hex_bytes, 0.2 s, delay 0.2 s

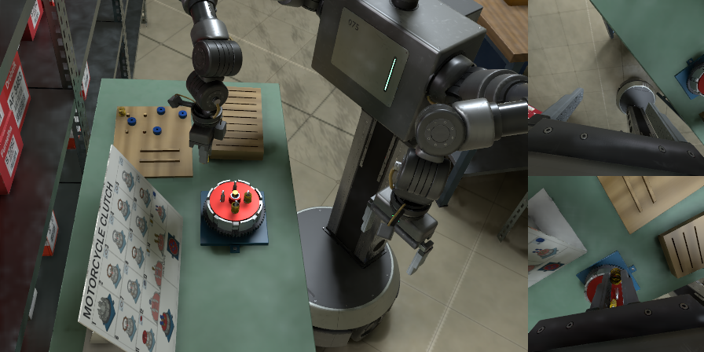R -51 988 944, 0 100 1, 24 -1 97, 18. L 323 858 609, 0 100 0, -62 0 78, 110. Camera 1151, 7 74 67, 100 -9 0

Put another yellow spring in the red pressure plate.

71E72D85E7FE7FD7D8EE3801800800800800800000
